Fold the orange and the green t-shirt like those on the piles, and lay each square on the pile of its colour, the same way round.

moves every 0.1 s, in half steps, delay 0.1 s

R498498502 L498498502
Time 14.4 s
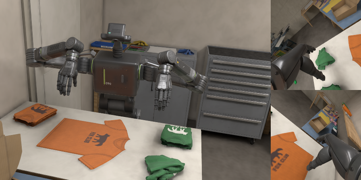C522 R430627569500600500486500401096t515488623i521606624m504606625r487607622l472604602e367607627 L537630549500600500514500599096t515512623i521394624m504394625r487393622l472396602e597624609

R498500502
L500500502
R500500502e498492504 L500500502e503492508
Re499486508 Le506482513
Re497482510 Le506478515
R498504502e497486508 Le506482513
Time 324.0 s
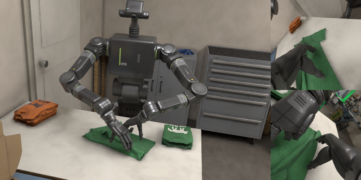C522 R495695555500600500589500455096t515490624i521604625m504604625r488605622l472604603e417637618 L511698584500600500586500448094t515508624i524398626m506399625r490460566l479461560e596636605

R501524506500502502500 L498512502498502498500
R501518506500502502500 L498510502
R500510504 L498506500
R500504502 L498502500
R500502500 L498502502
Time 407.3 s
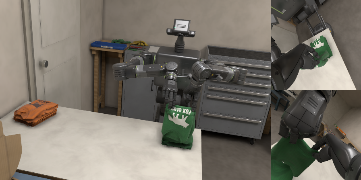C522 R557645574493593465489464407002t512533624i525548625m507551628r490543556l478542551e489622638 L584645569493593465505465406000t517458624i524442625m501448624r490457556l478458551e646606604

hold
hold
R501500498498498500500 L502500500498498500500
R503504493494496501500 L501504498496496501500
R504510489492494502500 L505510497492494500500
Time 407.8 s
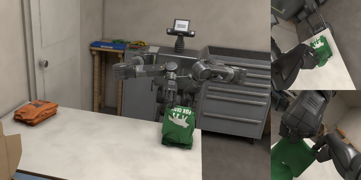C522 R558645573493593464490463407002t512533624i525548625m507551628r490543556l478542551e489622638 L585645568493593464506465407000t517458624i524442625m501448624r490457556l478458551e647607604

R503514487490494500500 L505514497490492500500
R502520491488494501500 L504518501488492503500
R502524501488494501500m496479487 L503522505490494502500
R503524512490496500500 L503522514492496500500
R503522522492498500500 L503522522492500500500
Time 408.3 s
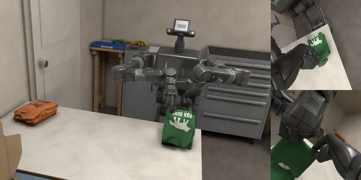C522 R559650571494589455495455411002t512533624i525548625m508551628r490543556l478542551e487627639 L586650568495590456512457410000t517458624i524442625m501448624r490457556l478458551e651609604

R502520526 L502520526494500501500
R502520528496500501500 L504518528496500501500
R502518528496500501500 L502516528496500501500
R502516528496500501500e497508503 L503518530496500501500
R502518528496500501500e497508503 L503518530496500501500
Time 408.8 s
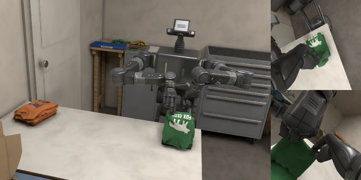C522 R560655577494587451496451413002t513533624i525548625m508552628r490543556l478542551e486632640 L587656574494587452512453413000t517458624i524442625m501448624r490457556l478458551e657612605

R505518530496500501500 L505518530496500501500
R503518530496500501500 L504518528496500501500e515502505
R502518528494500501500 L504518528496500499500
R502520526494500501500 L502518526494500499500
R502522528494500499500 L502520526494500501500
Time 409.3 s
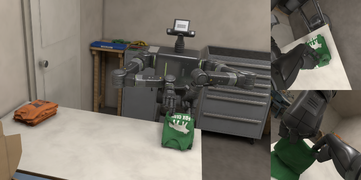C522 R560661584493585447496447415002t513533624i525548625m508552628r490543556l478542551e486635641 L588661581494585448512449415000t517458624i524442625m501448624r490457556l478458551e662613606

R502520528494500499500 L504520528494500501500
R502520528494500501500 L504520528494500501500
R504518526 L502518528494500501500
R504520528496500501500e502512501 L504520528
R502520528494500501500e502512501 L502520528496500501500
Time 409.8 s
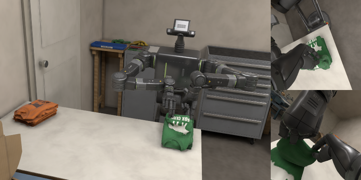C522 R562666590493582444497443418002t513533624i525548625m508552628r490543556l478542551e486640642 L589666587493582444513445418000t517458624i524442625m501448624r490457556l478458551e665616607

R502520528494500501500e503516503 L502520528494500499500
R502520528494500501500e505518503 L502518528494500499500
R502518528494500499500e505518503 L504516528494500501500
R502520528494500499500e505518503 L504518528494500501500
R502518528494500501500 L502518528494500501500
